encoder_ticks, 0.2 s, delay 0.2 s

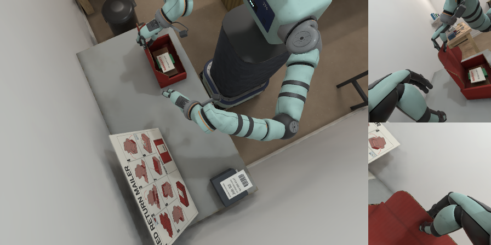R joints 75 19 -27 104 58 -134 97, 603 -40 1036, 34 -1 -94, 94 -4 34, 1, tips 12 29 105, 18 42 106, 3 42 105. L joints 70 66 -32 89 130 -76 0, 588 198 1028, 4 -32 -95, -55 79 -29, 50, tips 12 -8 104, 17 -71 106, 3 -70 105. Torso joints 177. Base. Camera 660 413 1772, -8 -16 -98, -90 44 0
2899,2266,1736,3231,2708,523,3148,1,12,29,105,18,42,106,3,42,105,2840,2803,1685,3064,3529,1188,2052,50,12,-8,104,17,-71,106,3,-70,105,177,0,0,2048

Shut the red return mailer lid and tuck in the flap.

2847,2328,1626,3347,2503,646,3159,0,16,56,91,16,25,97,4,37,101,2840,2803,1685,3064,3529,1188,2052,50,13,-8,104,17,-70,106,4,-70,105,177,0,0,2048
